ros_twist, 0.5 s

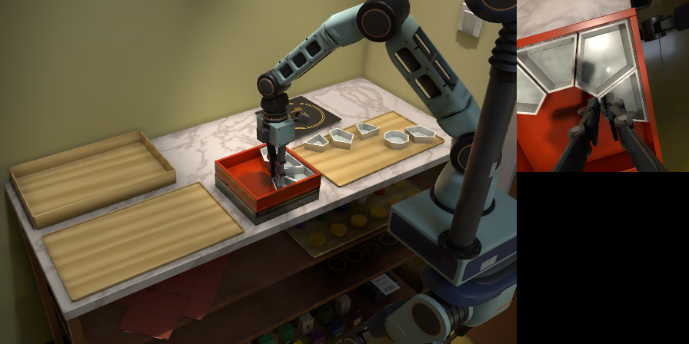R 444 247 901, -9 0 -100, -100 -2 9, 13. Base. Camera -617 995 1830, 69 -44 -58, -54 -84 1

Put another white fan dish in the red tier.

twist: {linear: {x: 0.006, y: -0.013, z: 0.087}, angular: {x: 0.00, y: 0.00, z: 0.00}}
gripper: {position: 0.013}
cmd_vel: {linear: {x: 0.000, y: 0.000}, angular: {z: 0.000}}
